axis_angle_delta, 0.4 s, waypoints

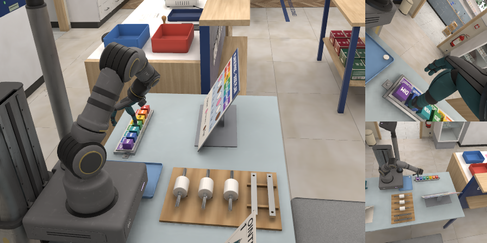R 45 389 965, 0 0 -100, -100 1 0, 70, tips 12 -2 105, 18 80 106, 3 80 105. Base. Camera 476 -760 1682, -16 84 -51, 99 15 -5

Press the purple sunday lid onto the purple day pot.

position: 0.1 0.0 0.1; rotation: -0.84 0.54 -0.05 0.2; gripper: 7.0; thumb: 0.0 0.0 0.0; index: 0.0 0.0 0.0; middle: 0.0 0.0 0.0
base: 0.0 0.0 0.0
